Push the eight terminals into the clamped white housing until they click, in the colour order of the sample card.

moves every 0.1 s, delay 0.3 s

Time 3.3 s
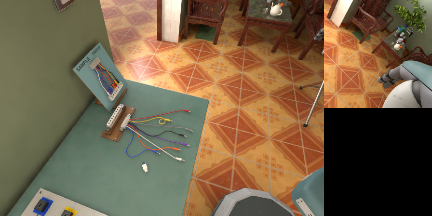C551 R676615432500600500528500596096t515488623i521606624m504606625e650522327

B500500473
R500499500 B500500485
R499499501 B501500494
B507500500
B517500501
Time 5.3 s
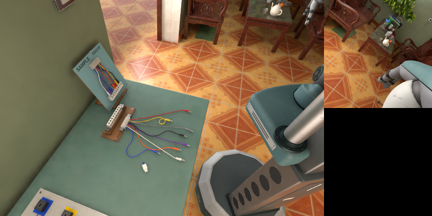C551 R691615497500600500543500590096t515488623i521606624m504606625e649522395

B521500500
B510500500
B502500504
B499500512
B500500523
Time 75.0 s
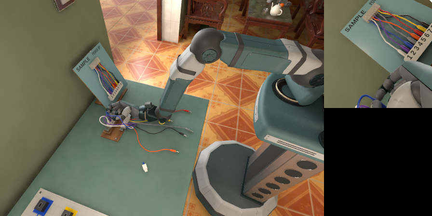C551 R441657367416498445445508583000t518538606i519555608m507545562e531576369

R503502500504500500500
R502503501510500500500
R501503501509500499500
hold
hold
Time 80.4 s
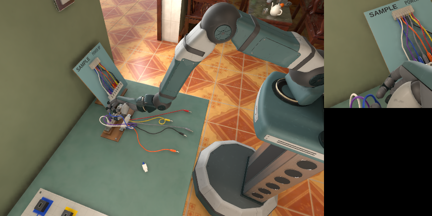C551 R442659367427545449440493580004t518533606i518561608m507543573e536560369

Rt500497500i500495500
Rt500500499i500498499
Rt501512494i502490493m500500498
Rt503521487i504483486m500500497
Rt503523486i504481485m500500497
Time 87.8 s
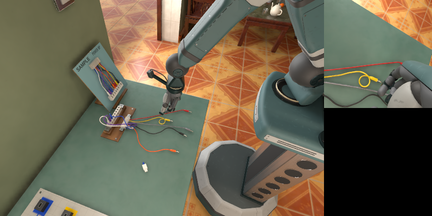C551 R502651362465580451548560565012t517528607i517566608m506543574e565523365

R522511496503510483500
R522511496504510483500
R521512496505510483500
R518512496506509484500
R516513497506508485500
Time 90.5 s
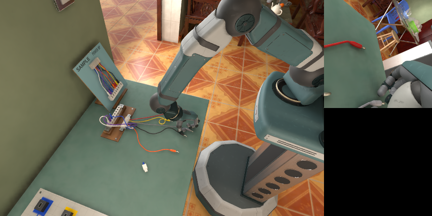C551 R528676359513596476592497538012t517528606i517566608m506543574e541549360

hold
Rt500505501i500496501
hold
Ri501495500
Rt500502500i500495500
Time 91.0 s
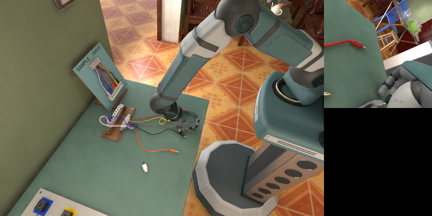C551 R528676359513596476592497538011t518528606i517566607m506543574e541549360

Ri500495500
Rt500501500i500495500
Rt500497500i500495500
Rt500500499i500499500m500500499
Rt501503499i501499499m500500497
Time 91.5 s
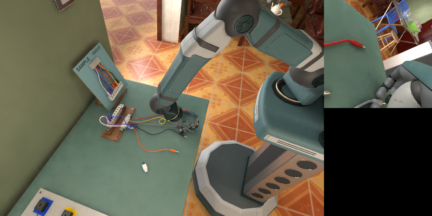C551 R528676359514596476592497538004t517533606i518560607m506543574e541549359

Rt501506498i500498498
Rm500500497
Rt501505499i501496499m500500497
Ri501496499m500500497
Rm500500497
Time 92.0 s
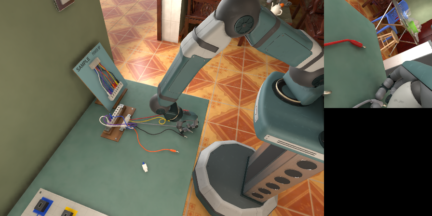C551 R528676358514596476592496538001t518534605i519557607m506543572e541550359

Rt500505498i500495498m500500497
hold
Rm500500497
hold
hold
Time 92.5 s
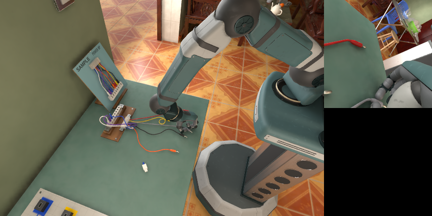C551 R528676358514596476592496538000t518535605i519556607m506543567e541550359

R500499500t501506498i501495498m500501498
R499496500t501508497i501492497
R498493500i501492496
R498490501499500501500m500501499
R496487502499500502500t500507497i501494496
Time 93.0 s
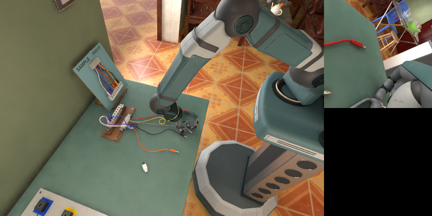C551 R527676358514596476592497538000t518535605i519556607m506544564e541549359

R494485502499500503500t500503499i501496498
R493484504499500504500
R492483506498500505500
R491484508497500506500t500503499i501495497
R490484509497500508500
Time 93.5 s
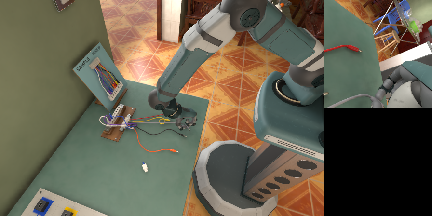C551 R525671359511596475592499539000t518537605i519555608m506545562e543545360

R491485510497499509500
R491486510497499511500
R491487511497499512500
R491488512498499512500
R491489513498498513500
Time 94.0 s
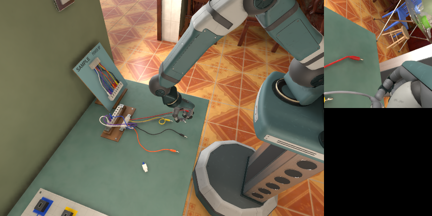C551 R521663362501596471592510539000t518537606i519555608m506545562e550537364

R491489513498498514500
R490489514499497515500
R490490515499497516500
R489491516500496517500
R488491516501496517500
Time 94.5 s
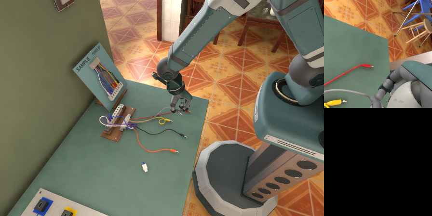C551 R515656369479592466585534540000t518537606i519555608m506545562e559528368

R487492516502496518500
R486493516503495519500
R487494517504495519500
R487494518505495519500t500504499i501494497
R487495519506495518500t500503499i501495497
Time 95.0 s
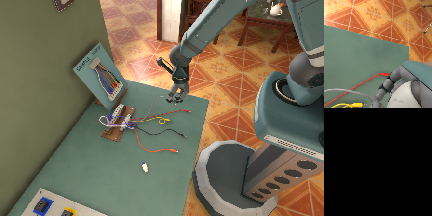C551 R509651377457583465570555545000t518537606i519555608m506545562e568521371

R486495518506495518500
R487496518507495518500t500504498i501495496
R487497518508495518500t500506498i501494496
R487497518509495517500t500507497i501493495
R486497517510495517500i502492495
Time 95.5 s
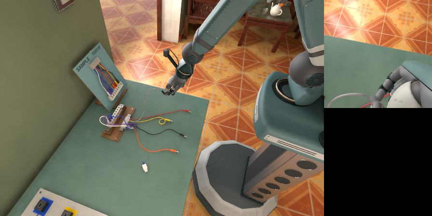C551 R501648386435568466544570556000t518537606i519555608m506545562e572519374

R486498516510496517500t500508496i502491494
R486499514511496517500t500509496
R484500512511495516500i501490494
R483500510512495516500
R482501506512495515500
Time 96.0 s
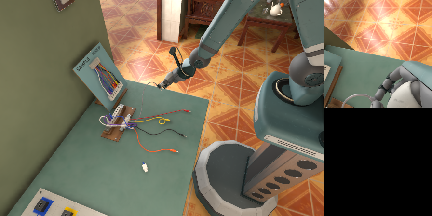C551 R493646395420551468516569570000t518537606i519555608m506545562e569522378

R480501502512494515500
R478501497512494515500t502510495
R477502493512493515500
R476502489512493515500
R474503486511493514500
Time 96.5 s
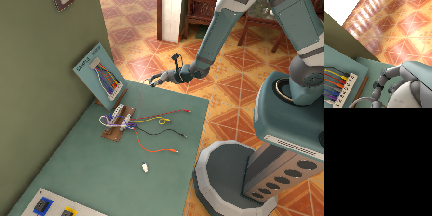C551 R484645399412535469492555583000t517537607i524553607m506545562e558531382

R472503482511493514500t503508496i497492495
R469504479511492515500t503510495i497491494
R466505476511492514500t503510494
R463507473510493513500
R464509472508493511500t502510495i501491494
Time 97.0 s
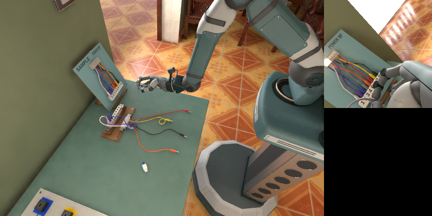C551 R470646393409518462468528590000t517537607i524553607m506545562e546545382

R468512473506494508500
R473514475503495506500
R478515478502496504500
R482514482501496502500
R485511485501497501500
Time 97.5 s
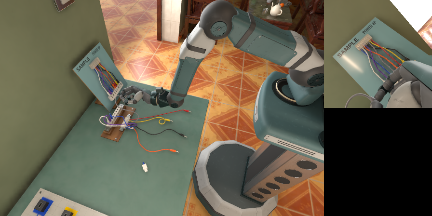C551 R453649381412507453454506588000t519537607i519554608m506545562e535563376

R489509488501498501500t501506497i501494496
R492507491t501504498i501496497
R496504495500499500500t499505498i501495498
hold
R500500500
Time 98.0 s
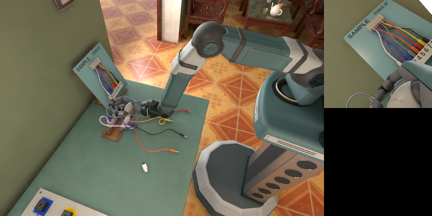C551 R443655371415504448448500585000t519537607i519554608m506545562e531574371

hold
hold
hold
hold
R501502502496500500500
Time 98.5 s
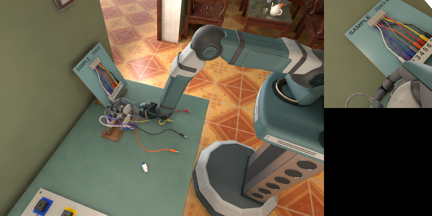C551 R441657369415504447447500585000t518537607i519554609m506545562e531575371

R503504503492501501500
R502506503493501501500
R501505502
R502503500
R503501500500500500500
R503501500
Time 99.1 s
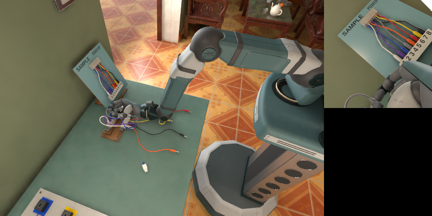C551 R442658370415499447447506585000t518537607i519554609m506545562e531576371

R503502500501500500500
R503503500504500499500t500506497i501494496
R502504501507500499500t500507496i501493495
R501503501506500499500t501508496i502492495
Rt501509495i502491494
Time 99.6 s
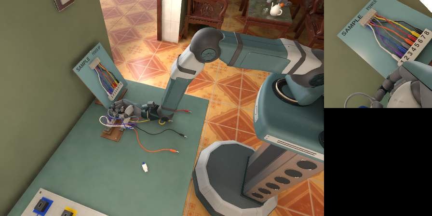C551 R443659370415499447447505585000t518537607i519554609m506545562e531577371

Rt501511495i502490494
Rt500512494i501489493
R501501501501500499500
R500502501504500495500t501512493
R500502501508500490500
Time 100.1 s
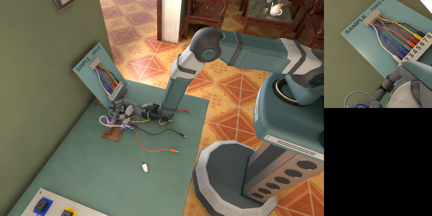C551 R443660370415504447447500585000t518537607i520554609m506545562e531577371

R500502501510499487500
R501503501511499486500
R501503501511498486500
R501503501510498487500
R501503501507498491500
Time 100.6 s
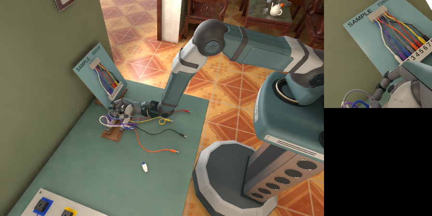C551 R443661370417518448447499584000t519537607i521553609m506545562e532571371

hold
hold
R501502500
R500500500t498509495i499493495m500499503
R500499501t497502497i498500497m500498507
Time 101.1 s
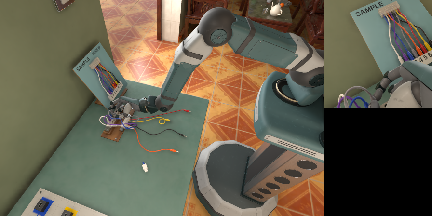C551 R444662370423539449444497583000t520536608i521554609m506545562e534564371

R500499501t498497499i498506499m500499507
R499496499504499498500t499496499i499507499m500499508
R498493498508497497500t499496500m500500505
R499493499t499498500
R500496499m500501502
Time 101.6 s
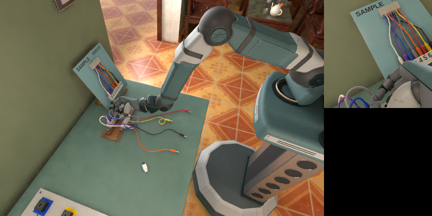C551 R444661371424540449444497582000t518535606i519557607m506543569e535563371

R500497500t500501500
Rm500500501
hold
Ri500499500
Rt500504500i500496500
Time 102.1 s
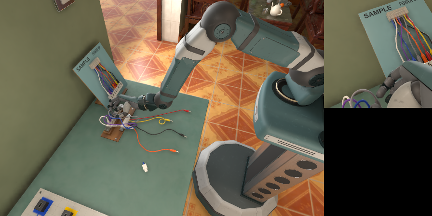C551 R443659370426545450441493581005t517533606i518562607m506544574e536560371

hold
Ri500495500
R500500501t500502500i500495500
Rt500497500
Ri501495500
Rt501503497i501496497m500500499
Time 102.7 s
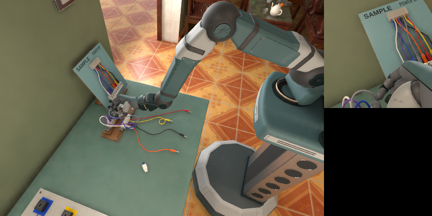C551 R443659370426545450441493581000t518537607i518557608m506543574e536560371

Rt502515492i503488492m500500497
Rt503524484i504481484
R500500500t503526482i505478482m500500497
Rt503524483m500500497
Ri505479483m500500497
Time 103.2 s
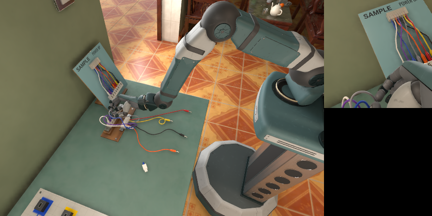C551 R443659370426545450441493581000t518536606i519554607m506543572e536560371

Rt503523484m500500497
Rm500500497
hold
Rt503524483i505478482m500500497
R500501500
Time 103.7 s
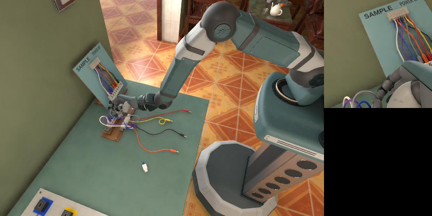C551 R443659370426545450441493581000t518539605i519552607m506543568e536560371

R499503500
R499505500m500501498
R500508500
R501510500
R501512499
R501511499
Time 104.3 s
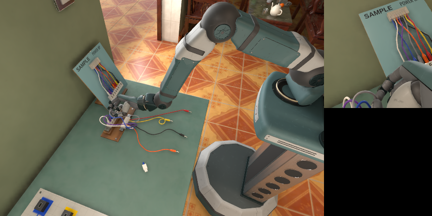C551 R443659370426545450441493581000t518539605i519552607m506544564e536560371

R502511499
R502512499
hold
R502512500500500498500
hold
